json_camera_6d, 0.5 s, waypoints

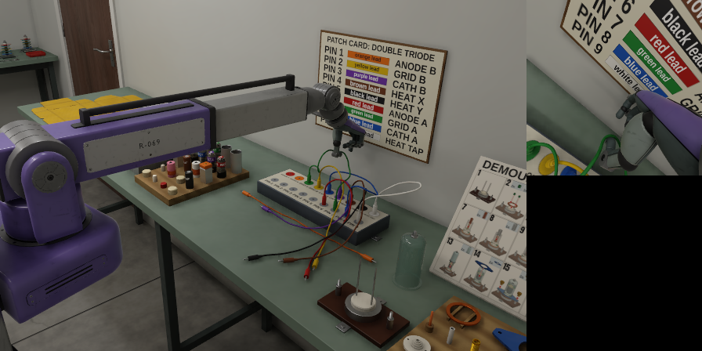R 247 -62 1436, 4 92 38, 75 -28 60, 17, tips 16 22 106, 17 74 106, 7 34 82, -8 30 74, -17 31 65. Base. Camera 708, 1 -90 -43
{"arm": {"position": [0.247, -0.062, 1.436], "rotation": [-0.657, -0.267, 0.705, 0.753, -0.279, 0.595], "gripper": 0.017, "thumb": [0.016, 0.022, 0.106], "index": [0.017, 0.074, 0.106], "middle": [0.007, 0.034, 0.082], "ring": [-0.008, 0.030, 0.074], "little": [-0.017, 0.031, 0.065]}, "base": [0.000, 0.000, 0.000]}

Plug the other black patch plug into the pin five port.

{"arm": {"position": [0.247, -0.075, 1.429], "rotation": [-0.656, -0.267, 0.706, 0.753, -0.279, 0.595], "gripper": 0.022, "thumb": [0.017, 0.019, 0.105], "index": [0.016, 0.076, 0.106], "middle": [0.006, 0.037, 0.087], "ring": [-0.008, 0.031, 0.078], "little": [-0.018, 0.032, 0.071]}, "base": [0.000, 0.000, 0.000]}
